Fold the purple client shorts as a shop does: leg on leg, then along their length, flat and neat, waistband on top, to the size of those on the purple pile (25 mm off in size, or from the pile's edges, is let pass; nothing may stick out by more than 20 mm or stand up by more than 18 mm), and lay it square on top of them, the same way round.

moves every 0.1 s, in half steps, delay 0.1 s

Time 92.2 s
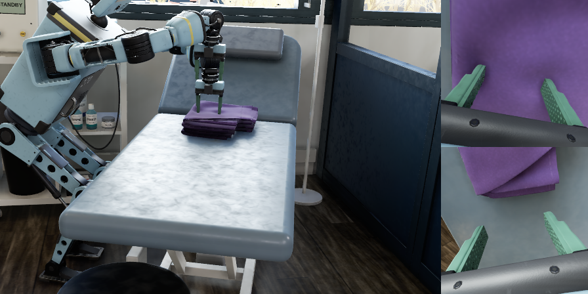C519 R494608755500600500599500487078e434574711 L495650795501600500599499487076e458590862

hold
hold
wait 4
L498502504
R500500500500500500497 L498496504
L498492504
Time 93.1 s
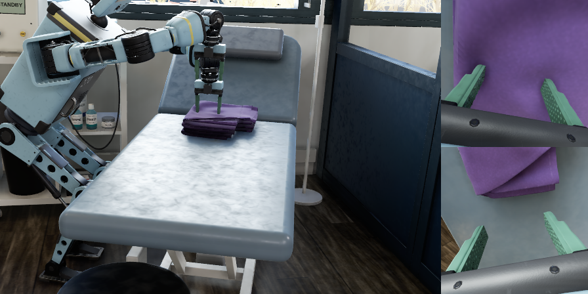C519 R494608755500600500599500487078e434574711 L494650795501600500599499487077e458590863

R502502500500504500500 L498486504
R508510502502514498500 L500482502
R512520505504524494496 L502478500500500500505
R516522503504530494500 L502476502
R516522503504532494500 L504470504500500500504
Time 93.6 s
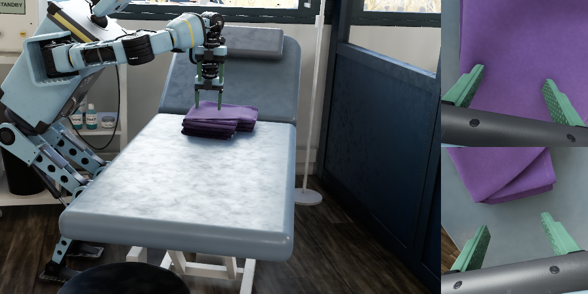C519 R496611755503600502597498474071e435576710 L494646795500600500599500487082e458589864

R516522505504532492500 L507462512e497476510
R516522503506532492496 L509458521e497470514
R516522503506530494500 L511454527
R518522505504530494500 L512452529500500500505
R516524505504530494500 L514454531
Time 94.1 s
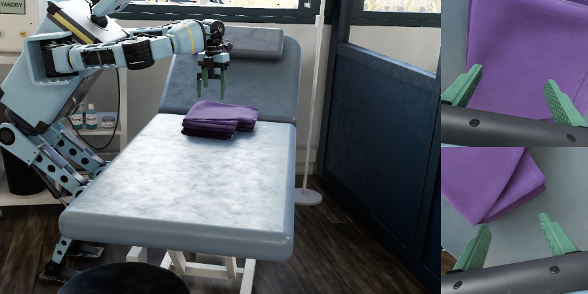C519 R500617756509599505584495447067e435579709 L496634800500600500599500487089e458582867

R516524505504532492496e500508496 L514458531
R516522503504532492500e500506496 L515464527
R516520503504530494500e498506498 L513468525500500500505
R516522503504530494500 L513470525
R518520503504530492496 L515468523500500500503
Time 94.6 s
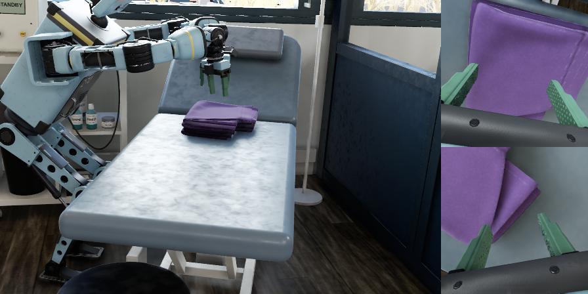C519 R505623757517598505564493424063e435582709 L500624808500600500599499487094e457578871

R516524503506530494500 L515474523
R516522501506532494500 L515472523
R516522503504532492500 L515474523
R516522503504530492496 L515476521500500500505
R516522503504530494500 L515478521
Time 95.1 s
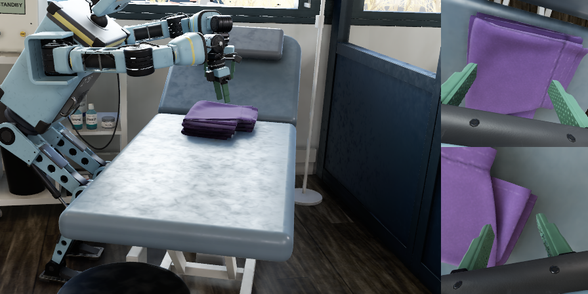C519 R509629758524597503539493408055e436585709 L504616814500600500599500487102e456575873

R516522501504532494500 L515480521
R518522503504532492500 L515482519
R516522501504532494496 L515486517502500500505
R516522501504530494500e504504508 L515488517
R516520501504530492500 L513490517500500500503e498490500
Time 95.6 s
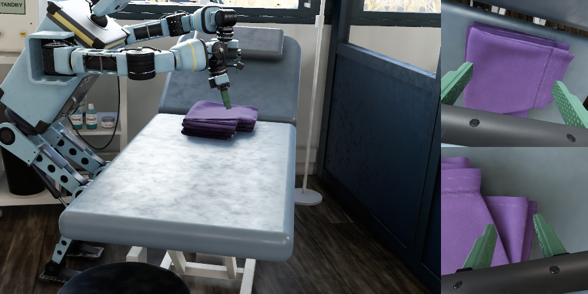C519 R514635758530596499509496400051e437589711 L508611819500600500599500487107e455573873

R516520503504532492500 L511490515
R514518503504528494500 L511490513
R508514500502518496500 L508498508
R504504500502506498497
R500500500500500500497
